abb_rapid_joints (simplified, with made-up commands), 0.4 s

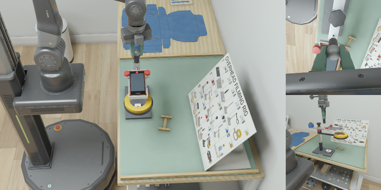R joints 2 12 96 0 72 73, 425 -79 351, -1 -1 -100, 97 26 -1, 24. Torso joints 483. Base. Camera 411 -1125 1285, 2 66 -75, 100 -4 -1
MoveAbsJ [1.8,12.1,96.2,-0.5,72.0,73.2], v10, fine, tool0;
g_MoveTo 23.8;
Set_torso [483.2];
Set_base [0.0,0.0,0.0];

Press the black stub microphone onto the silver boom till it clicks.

MoveAbsJ [1.7,12.7,97.2,-0.6,70.1,73.4], v30, fine, tool0;
g_MoveTo 0.0;
Set_base [0.0,-0.1,0.0];
